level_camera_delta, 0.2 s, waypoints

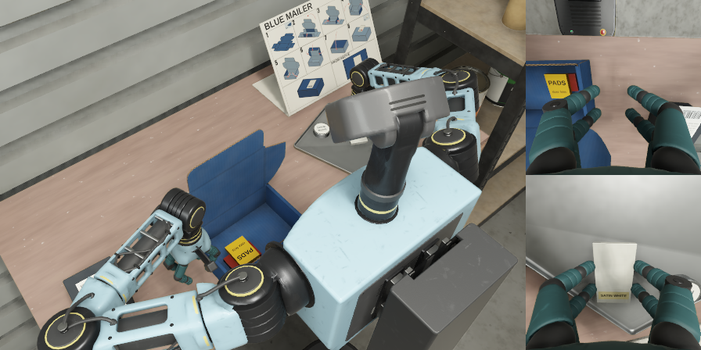R 283 1175 1134, 0 100 0, -97 0 -23, 49, tips 19 -31 131, 19 34 130, -19 33 131, -19 -32 131. L -152 1045 586, 0 100 0, -78 0 -62, 36, tips 19 26 131, 19 -26 131, -19 -26 131, -19 26 131. Base. Camera 1193, 0 78 63, 100 0 0

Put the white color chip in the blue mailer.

R501494500500500500485t500508499i500486498m500488498r500512498 L500500501500500500499t500500501i500500500m500500500r500500500 B500500500
